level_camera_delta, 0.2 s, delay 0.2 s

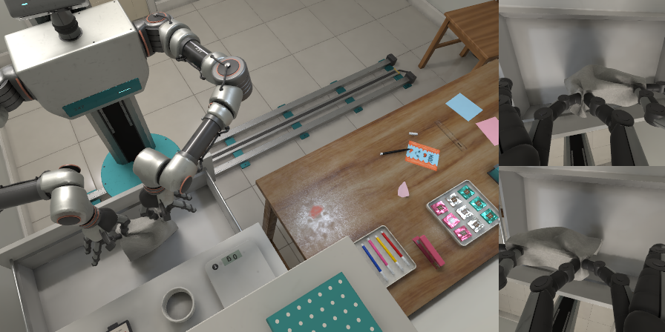R -370 988 324, 20 98 3, -73 17 -66, 0, tips 0 -11 145, 23 100 132, 0 7 145, -23 99 132. L -263 981 382, -12 98 -16, -91 -18 -37, 1, tips 0 11 145, 23 -100 131, 0 -8 145, -23 -100 131. Base. Camera 1857, 1 87 49, 100 -1 0

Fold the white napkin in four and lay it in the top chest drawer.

R523546460475502486500t500503499i500503498m500494497r500500501 L523543461475499486499t500497499i500500500m500508497r500501500 B500500500
